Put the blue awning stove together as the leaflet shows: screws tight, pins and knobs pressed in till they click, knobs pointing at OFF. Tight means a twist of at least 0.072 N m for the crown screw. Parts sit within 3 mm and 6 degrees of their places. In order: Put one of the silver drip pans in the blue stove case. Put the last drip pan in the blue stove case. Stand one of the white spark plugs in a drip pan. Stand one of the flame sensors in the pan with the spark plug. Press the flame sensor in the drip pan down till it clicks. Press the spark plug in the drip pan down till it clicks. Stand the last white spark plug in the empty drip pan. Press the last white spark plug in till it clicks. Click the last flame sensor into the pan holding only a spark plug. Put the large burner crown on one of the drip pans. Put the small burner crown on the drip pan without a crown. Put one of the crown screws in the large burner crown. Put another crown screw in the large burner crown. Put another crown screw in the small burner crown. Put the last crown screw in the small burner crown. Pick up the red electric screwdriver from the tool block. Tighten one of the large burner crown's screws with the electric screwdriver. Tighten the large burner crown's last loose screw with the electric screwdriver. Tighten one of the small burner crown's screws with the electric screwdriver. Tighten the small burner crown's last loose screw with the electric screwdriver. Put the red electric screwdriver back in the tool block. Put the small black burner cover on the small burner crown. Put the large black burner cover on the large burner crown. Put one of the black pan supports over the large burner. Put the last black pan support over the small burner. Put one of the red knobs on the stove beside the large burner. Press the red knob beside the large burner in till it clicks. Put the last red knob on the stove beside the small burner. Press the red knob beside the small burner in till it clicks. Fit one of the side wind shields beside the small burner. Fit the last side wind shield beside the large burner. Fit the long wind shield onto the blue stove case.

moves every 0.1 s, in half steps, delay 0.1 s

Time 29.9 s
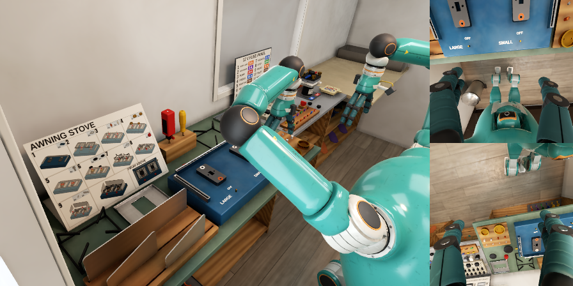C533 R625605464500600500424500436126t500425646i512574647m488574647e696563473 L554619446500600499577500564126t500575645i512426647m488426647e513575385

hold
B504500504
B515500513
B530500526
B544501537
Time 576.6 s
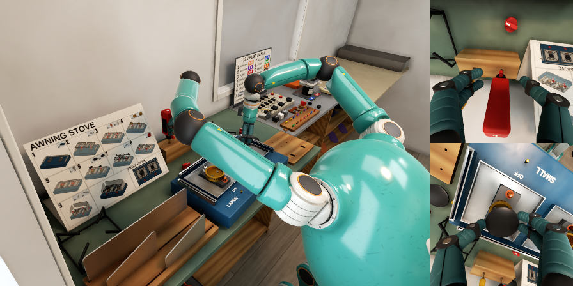C533 R535650485500600500489500401052t500466645i512535646m488535647e606580510 L466644495478595520437502422063t500541646i512461647m488461647e484591408

R502534504e496508502
R502528502
R500520500
R500512500
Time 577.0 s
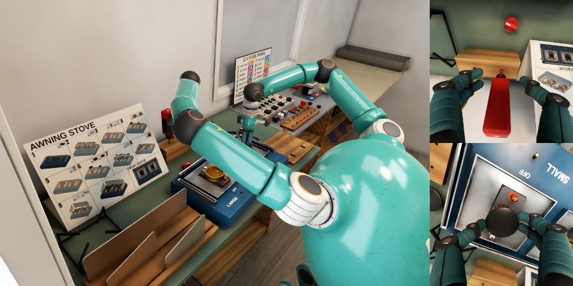C533 R535658486500600500489500401052t500466645i512535646m488535647e605583511 L466644495478595520437502422063t500541646i512461647m488461647e484591408

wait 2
R500502500t500507499i500494499m500494499
Rt500501500i500499500m500499500
Rt500498500i500502500m500502500
Rt500497500i500503500m500503500
Rt500497500i500504500m500504500
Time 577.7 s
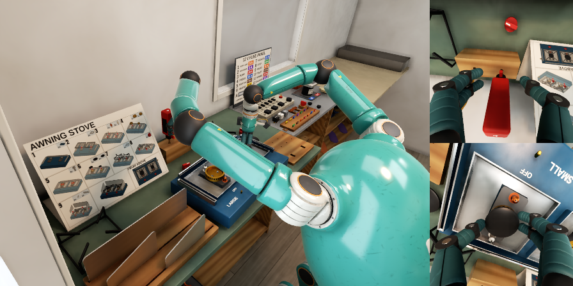C533 R535659486500600500489500401056t500463645i512536646m488537647e605584512 L466644495478595520437502422063t500541646i512461647m488461647e484591408

Rt500495500i500504500m500504500
Rm500502500
Rm500501500
hold
hold
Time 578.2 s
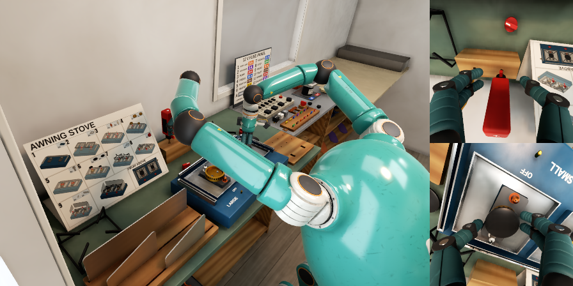C533 R535659486500600500489499401065t500458645i512540646m488540647e605584512 L466644495478595520437502422063t500541646i512461647m488461647e484591408

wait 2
R500480502 L508504480500508500500
R500462504500498500500 L518510460500516500500
R500454510500488500500 L524512442500524500500e474492432
R500458516500480498500 L528514436500526500500e476494430
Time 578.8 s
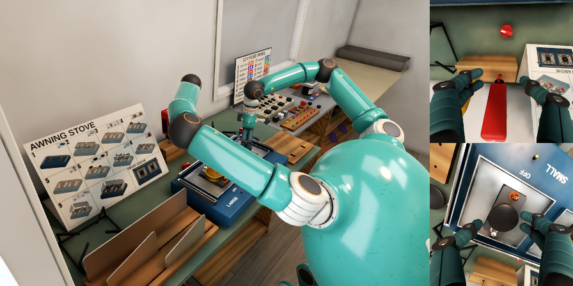C533 R535654487500600500490500400065t500458645i512540646m488540647e606582511 L468645489480595522431502427063t500541646i512461647m488461647e481591403

R500462520502478498500 L526512442500524500500e480500438
R500474516502482500500 L518510458500518498500e488500456
R500484510500490500500 L508506478e494500476
L504502494
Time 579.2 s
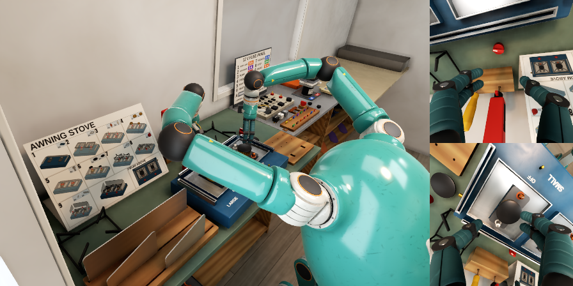C533 R535647490500600500505500400065t500458645i512540646m488540647e607580511 L473647478483595525421502439063t500541646i512461647m488461647e477590389

L500500500498500500500
hold
B500500501
B501502510
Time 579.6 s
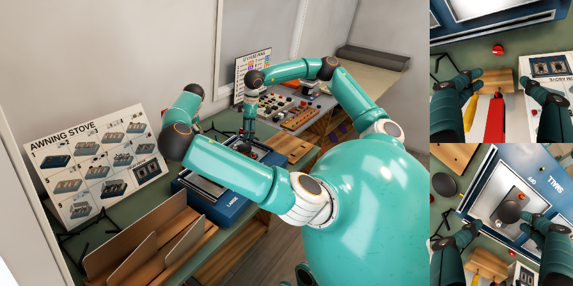C533 R535647491500600500506500400065t500458645i512540646m488540647e607580511 L473647478483596525421502439063t500541646i512461647m488461647e477590389

B503506526
L498502500 B504511543
B505514555
B505515561
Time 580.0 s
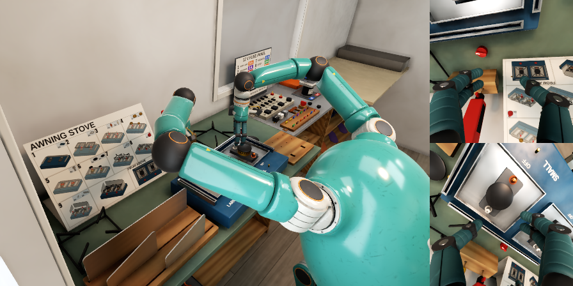C533 R523647482500600500515500401065t500458645i512540646m488540647e596580510 L462647464481596523427502432063t500541646i512461647m488461647e475590378

B505515559
B504512550
B503509536
B502504518
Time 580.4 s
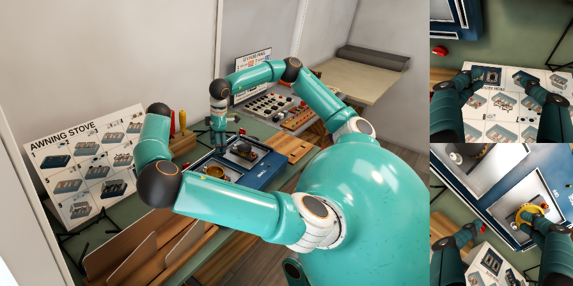C533 R503647463501600500531500405065t500458645i512540646m488540647e570580503 L446648435478596520439502421063t500541646i512461647m488461647e473590352

hold
hold
hold
hold
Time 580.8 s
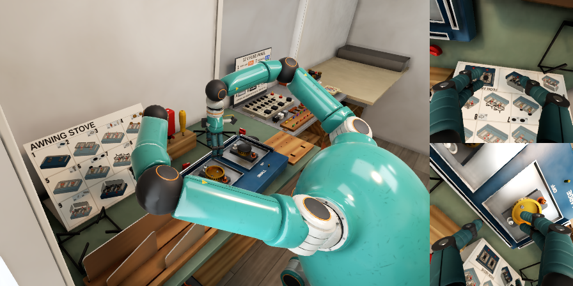C533 R501647462500600500533500405065t500458645i512540646m488540647e565580501 L445647433477596519440502420063t500541646i512461647m488461647e473590347

hold
hold
hold
R514500520500488500500t500494500i500506500m500506500
R530502542500474500500t500489500i500512500m500512500
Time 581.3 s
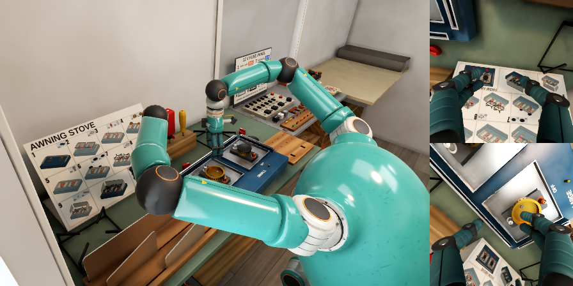C533 R501647461500600500533500405065t500458645i512540646m488540647e565580501 L445647433477596519440502420063t500541646i512461647m488461647e473590348

R540504556500466500500
R542502562500464500500t500493500
R544502564500462498500i500503500
R544502564500462498500
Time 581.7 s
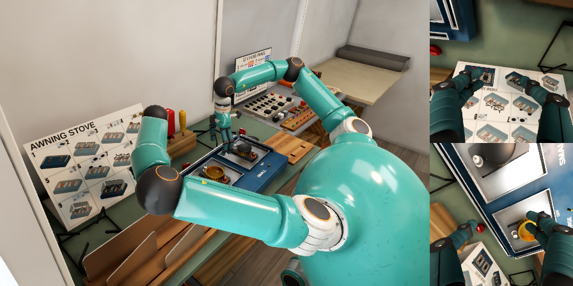C533 R509647473500600500554500416086t500448645i512551646m488551647e575582510 L445647433477596519440502420063t500541646i512461647m488461647e473590348

R544504564500462500500
R544504564500462500500
R544502564502462500500e558508526
R544502564502460500500e558506522
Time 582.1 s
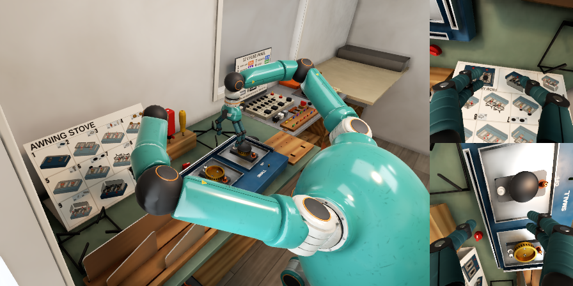C533 R518648487500600500576500435088t500447645i512552646m488552647e587586518 L445647433477596519440502420063t500541646i512461647m488461647e473590347

R544502562500462500500
R542502562500462498500
R542504564500462498500
R544506562500462500500
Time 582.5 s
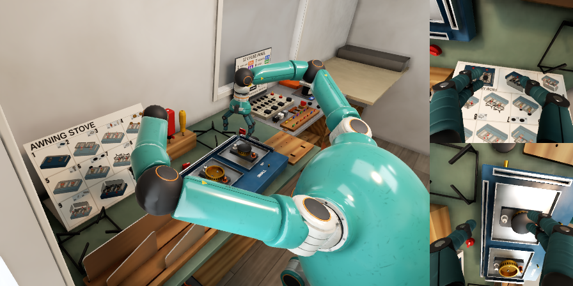C533 R527648501500600500591500459088t500447645i512552646m488552647e600588523 L445647433477596519440502420063t500541646i512461647m488461647e473590347

R544510560500460500500
R542516560502460500500
R538524558502462500500
R538530556500462500500
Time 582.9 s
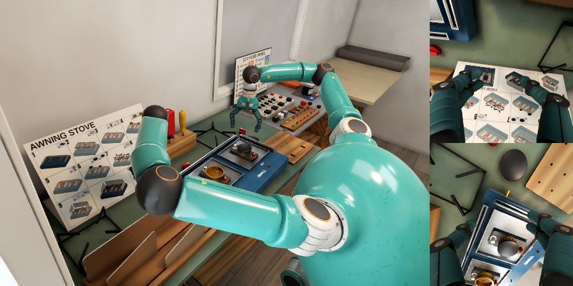C533 R536650515500600500599500488088t500447645i512552646m488552647e611592526 L445647433477596519440502420063t500541646i512461647m488461647e473590347

R538536554500462500500e538508502
R536540554502462500500e534512502
R534544552502462500500e530514502
R534546550500462500500
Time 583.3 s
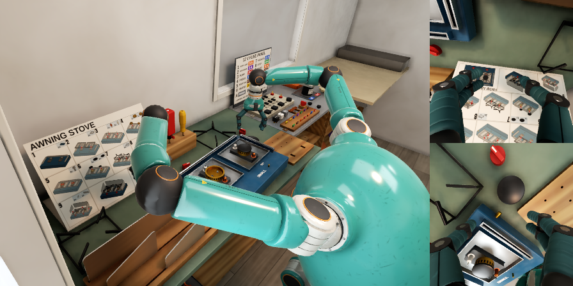C533 R544658527500600500599500517088t500447645i512552646m488552647e620595526 L445647433477596519440502420063t500541646i512461647m488461647e473590348

R530540544500466500500
R526532534500472500500
R514516518502484500500
R504506506
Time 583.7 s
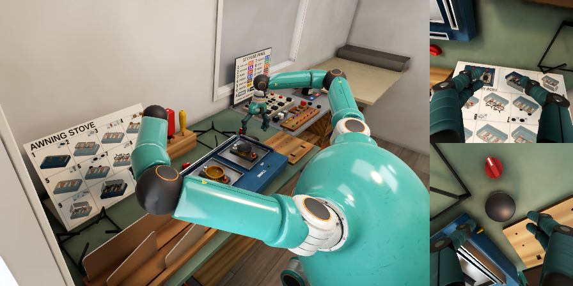C533 R550666536500600499591500541088t500447645i512552646m488552647e625598527 L445647433477596519440502420063t500541646i512461647m488461647e473590348

hold
hold
hold
R494520500
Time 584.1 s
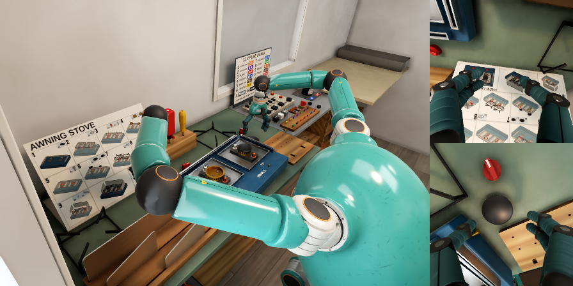C533 R551667537500600500590500543088t500447645i512552646m488552647e625598527 L445647433477596519440502420063t500541646i512461647m488461647e473590348

R490542500
R490552500
R490548500
R494540500
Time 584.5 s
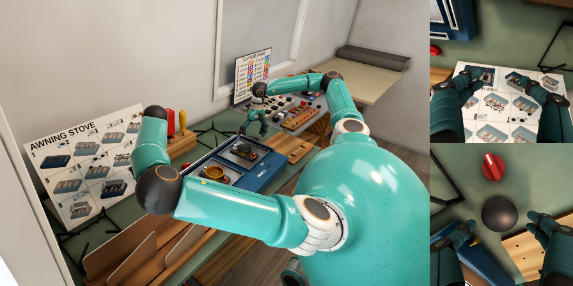C533 R549676537500600500590500543088t500447645i512552646m488552647e623600528 L445647433477596519440502420063t500541646i512461647m488461647e473590348

R498530502
R500518500
hold
hold
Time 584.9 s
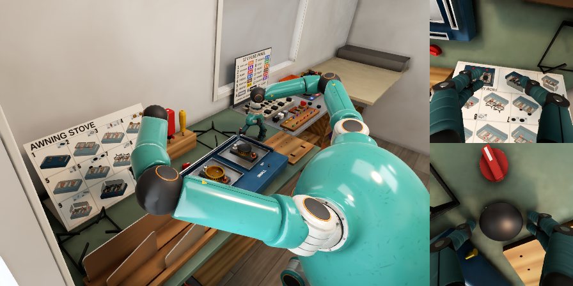C533 R548681537500600500590500543088t500447645i512552646m488552646e621602528 L445647433477596519440502420063t500541646i512461647m488461647e473590348

Rt500507500i500494500m500494500
hold
hold
Rt500502500i500494500m500494500
Ri500494500m500494500
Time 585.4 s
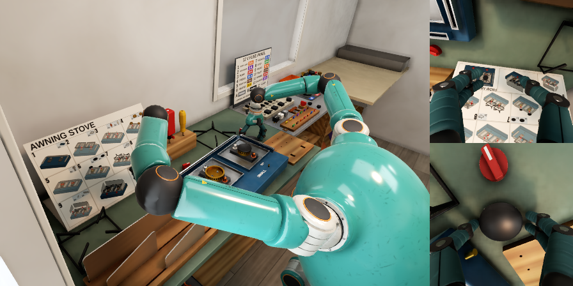C533 R548681537500600500590500543079t500452645i512548646m488549646e621602528 L445647433477596519440502420063t500541646i512461647m488461647e473590348

Rt500501500
Rt500502500i500494500m500494500
Rt500503500i500494501m500494501
Rt500499500m500494501
Ri500495500
Ri500495500m500495500
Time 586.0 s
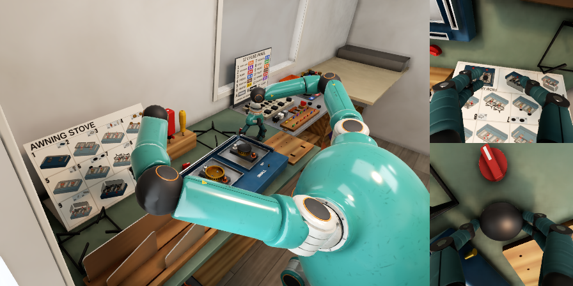C533 R549681537500600500590500543073t500453645i512543647m488544646e621602528 L445647433477596519440502420063t500541646i512461647m488461647e473590348

Ri500495500m500495500
Ri500501500
Rm500495500
Rm500495500
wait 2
Rm500495500
hold
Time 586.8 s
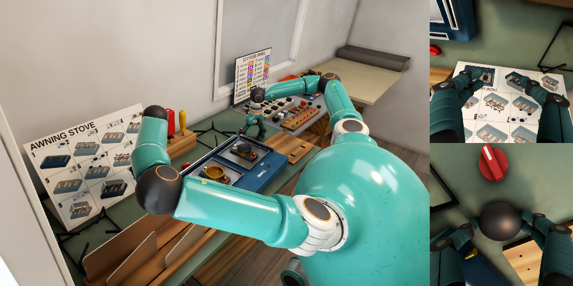C533 R548681537500600500590500543073t500452645i512542646m488541646e621602528 L445647433477596519440502420063t500541646i512461647m488461647e473590348

Rt500502500i500499500m500499500
Rt500507500i500495500m500496500
Rt500513500i500491500m500492500
Rt500515499i500488499m500488499
hold
Rt500514499i500488499m500486499
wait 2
R498484500i500488499 L490500486500506500500
